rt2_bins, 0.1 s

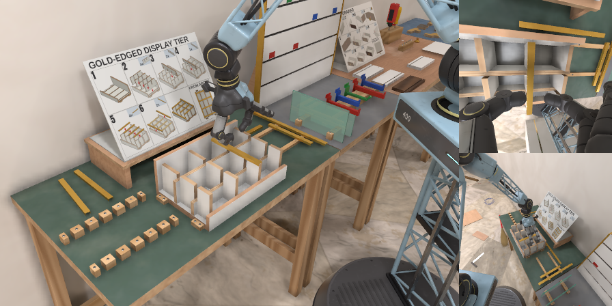R 597 -209 163, -18 -14 -97, -77 -60 23, 30, tips 0 -28 158, 30 124 157, 0 25 160, -30 122 159. Base. Camera 794 799 768, -15 -82 -55, -99 15 3

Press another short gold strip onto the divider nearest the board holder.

0 128 128 128 128 128 128 204 128 128 128 128 128 128 128 128 128 128 128 128 128 128 128
